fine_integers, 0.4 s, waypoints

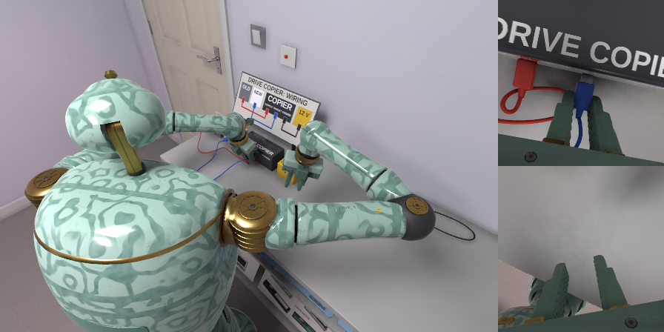R 375 -311 138, 1 22 -98, 1 -98 -22, 30. L 584 -120 48, 28 -19 -94, -57 -82 0, 17. Base. Camera -221 -322 779, 71 18 -68, 20 -98 -5
37466,-31124,13843,-29212,-92,-211,2982,58439,-11971,4820,28608,-8949,4971,1683,0,0,0

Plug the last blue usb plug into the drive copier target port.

37466,-31122,13846,-29209,-92,-212,2982,59287,-12486,4723,28605,-8939,5002,0,-2,-1,-1
